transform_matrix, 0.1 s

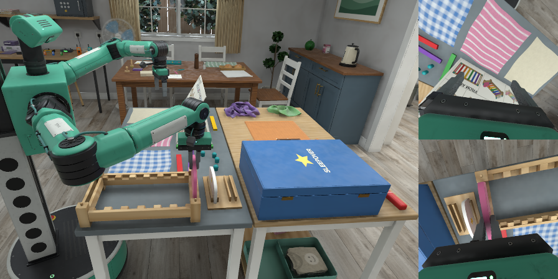R 493 -542 164, -1 -1 -100, -93 38 0, 12. L 576 48 253, 0 0 -100, 0 100 0, 110. Base. Camera 150 -1256 688, 43 77 -47, 88 -47 4
right matrix: -0.379 -0.925 -0.005 0.493 -0.925 0.379 -0.008 -0.542 0.010 0.002 -1.000 0.164; gripper: 0.012
left matrix: -1.000 0.000 -0.002 0.576 0.000 1.000 0.002 0.048 0.002 0.002 -1.000 0.253; gripper: 0.110
base: 0.000 0.000 0.000

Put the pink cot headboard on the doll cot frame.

right matrix: -0.380 -0.925 -0.007 0.494 -0.925 0.380 -0.007 -0.542 0.009 0.004 -1.000 0.158; gripper: 0.000
left matrix: -1.000 0.000 -0.001 0.576 0.000 1.000 0.001 0.048 0.001 0.001 -1.000 0.253
